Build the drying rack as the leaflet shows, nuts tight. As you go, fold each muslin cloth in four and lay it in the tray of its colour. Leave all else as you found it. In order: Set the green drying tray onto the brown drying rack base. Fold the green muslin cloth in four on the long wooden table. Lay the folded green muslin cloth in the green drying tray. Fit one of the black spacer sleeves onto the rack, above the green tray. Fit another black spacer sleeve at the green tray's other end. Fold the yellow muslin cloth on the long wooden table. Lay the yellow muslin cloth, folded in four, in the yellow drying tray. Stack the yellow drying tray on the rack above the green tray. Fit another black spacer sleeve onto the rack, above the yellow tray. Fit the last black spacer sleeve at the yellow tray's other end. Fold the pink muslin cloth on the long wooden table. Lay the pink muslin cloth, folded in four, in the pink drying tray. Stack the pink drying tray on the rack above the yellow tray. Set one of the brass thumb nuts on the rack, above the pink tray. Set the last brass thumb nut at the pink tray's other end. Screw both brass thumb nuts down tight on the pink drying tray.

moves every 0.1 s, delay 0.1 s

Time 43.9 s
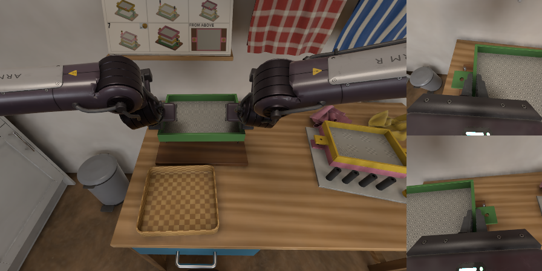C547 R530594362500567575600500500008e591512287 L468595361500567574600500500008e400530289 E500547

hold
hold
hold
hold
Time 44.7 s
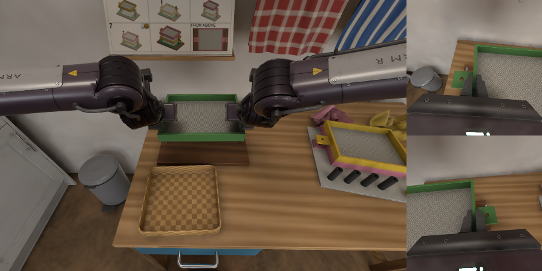C547 R529594362500567575600500500008e590512287 L468595362500567574600500500008e399530289 E500547

R502502511 L502502512
R502502513 L502503514
R501502513500501500500 L501502515
R501502512 L501502514500501500500
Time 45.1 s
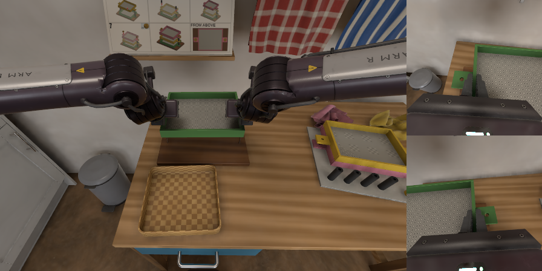C547 R530596368500567574600499500008e590513288 L469596367500567574600500500008e401531290 E500547

R502502510e500510506 L501503511
R502503506e503512506 L501504506
R501504502e503511505 L501504502
hold
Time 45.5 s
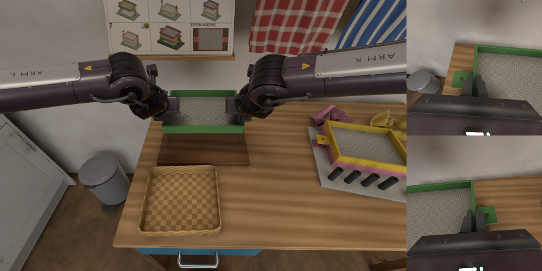C547 R531597372501567574600499499008e590517290 L469598373501567574600499499008e402533292 E500547

hold
hold
hold
hold
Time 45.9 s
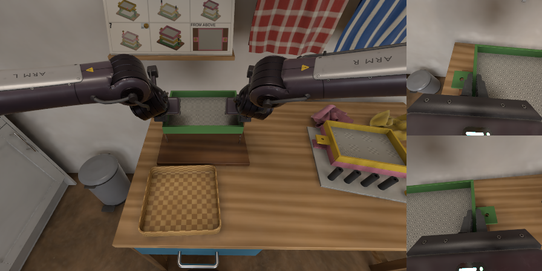C547 R531598373501567574600499499008e590518291 L469598373501567574600499499007e402533292 E500547

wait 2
R500500498 L501500499
R500501498 L501501499
R500503498 L501503499
R500504499 L501504499
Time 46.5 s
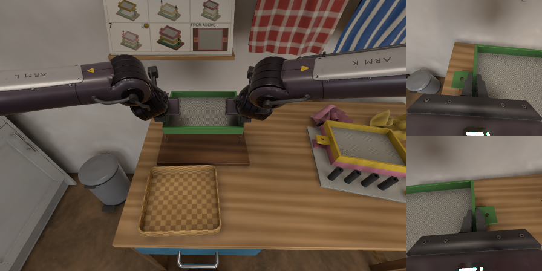C547 R531599373501567574600499499008e590518291 L470599373501567574600499499008e402533292 E500547

R500505499 L501505499
R500505499 L501506499
R500505498 L500506499
R499504499 L500505499
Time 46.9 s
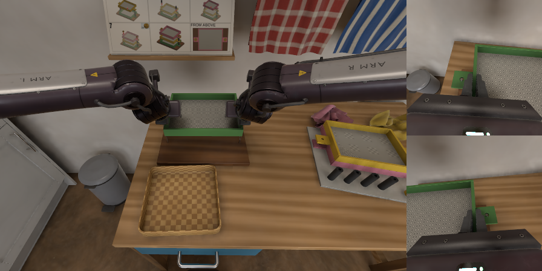C547 R531601373501567574600499499008e590519292 L470602373501567574600499499007e402534293 E500547

R499503499 L500503499
R499502498 L500502498
hold
hold
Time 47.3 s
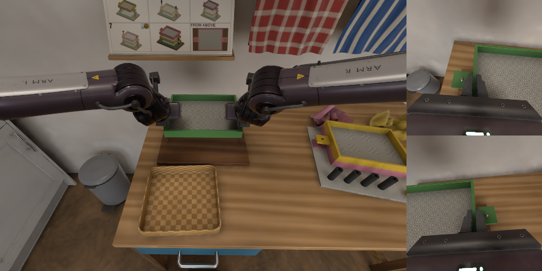C547 R531603373501567575600500499008e590520292 L470603373501567574600500499008e402535293 E500547

L500502499
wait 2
R499500499 L500503498
R499501499 L500504498
R499503498 L500506498
R499504498 L499508498
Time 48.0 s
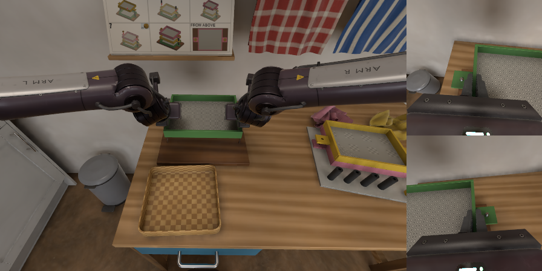C547 R531604373501566575600500499008e590521293 L470603373501567575600500499008e402535293 E500547

R499504499 L499511498
R498505499 L499513498
R498505499 L499514498
R498504499 L499515498
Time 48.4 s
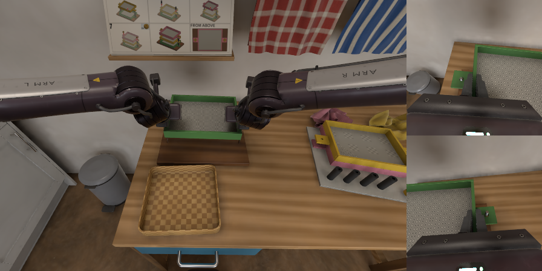C547 R531605373501566575600501499008e590522294 L470603374501565576600500499008e402536294 E500547

hold
hold
hold
R498498499 L499508498
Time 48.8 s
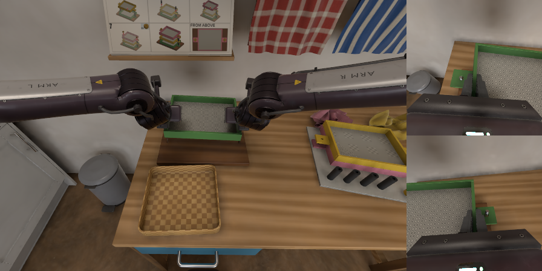C547 R531606373500567575600501499008e590522294 L470604374500565576600501499008e402536294 E500547

R498496499 L499507498
R498494499 L499505498
R499493499 L500496500
R499491498 L500492498
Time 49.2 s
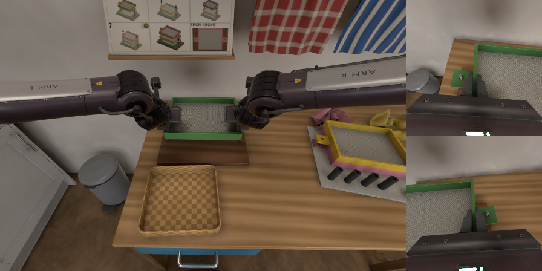C547 R531606372501567574600500499008e590522293 L470606373501567574600500499008e402537293 E500547

R500491497 L500492498
R499493498 L500495498
R499495499
L500499499
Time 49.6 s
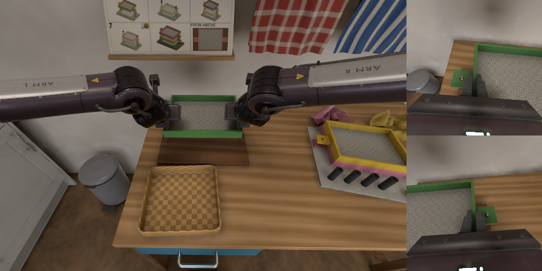C547 R530603372501567574600499499008e590520293 L469604373501567574600499499008e402536293 E500547

hold
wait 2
L501500499
R500500499
R500501499 L501501499e505498503
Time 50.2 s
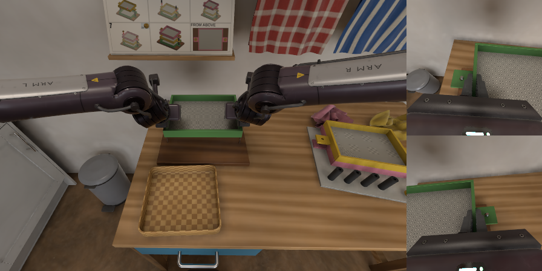C547 R531602372501567574600499499008e590520292 L469604373501567574600499499008e402536293 E500547

R500501498 L501502499
R500501498 L501502499
R499501498 L500502499
R499501499
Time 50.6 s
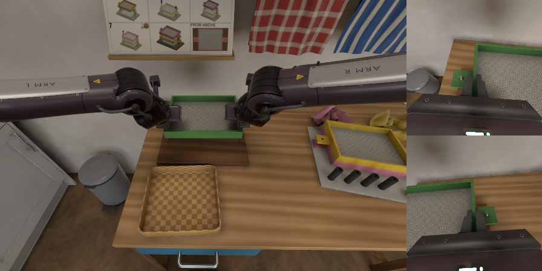C547 R531603372502567574600499499008e590521292 L470605373501567574600499499008e402535293 E500547

L499501499
hold
R499499498
hold
hold
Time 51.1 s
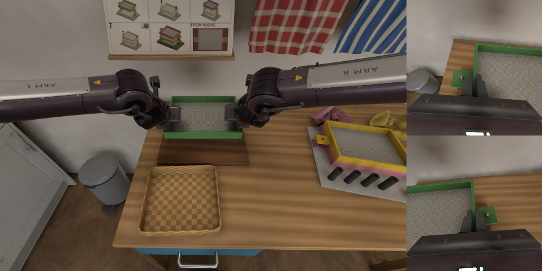C547 R531604372501567574600499499008e590521293 L470606373501567574600499499008e402536293 E500547

hold
R500500499 L501501499
R500502499 L501503499
R500504498 L501504499
R500505498 L500505499
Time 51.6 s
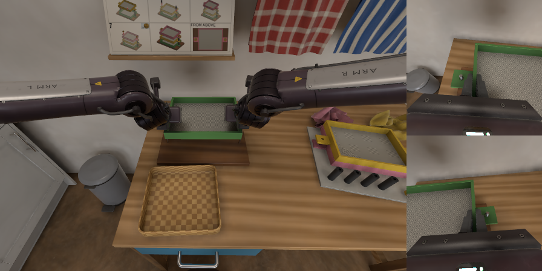C547 R531605373501567574600499499008e590521293 L470607373501567574600499499008e402536293 E500547

R500504498 L500504499
R500502499 L500503499
hold
R500499498
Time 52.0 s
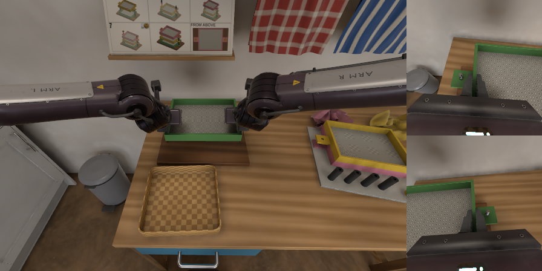C547 R531607372501567574600499499008e590523294 L470609373501567574600499499008e402537293 E500547

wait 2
R499502499 L500502499
R499506499 L500506499
R500510499 L500511499
R500513499e503515505 L500513499
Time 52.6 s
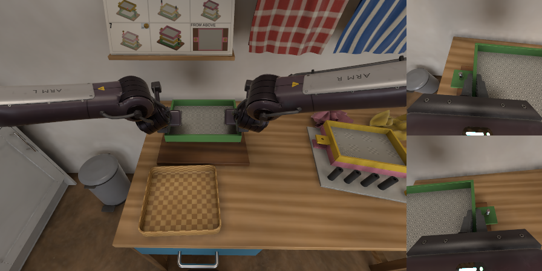C547 R531609373501567574600499499008e590523294 L470610373501567574600499499008e403538294 E500547

R500515498e503518506 L500515499
R500516498501500501500 L501517499
R500517498 L500517498
R499516498 L500517498
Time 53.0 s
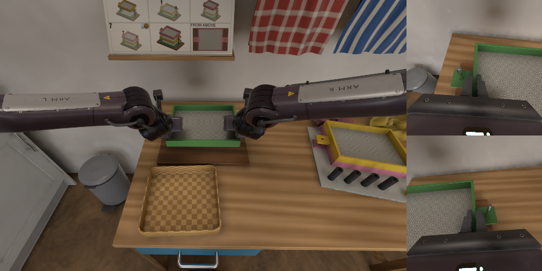C547 R531616372501567574600500499008e590529296 L470617373501567574600499499008e403541294 E500547

R500516499e500515505 L500517499
R500516499e502520505 L500517499
R500516499e502517503 L501516499
R500514499 L500514499
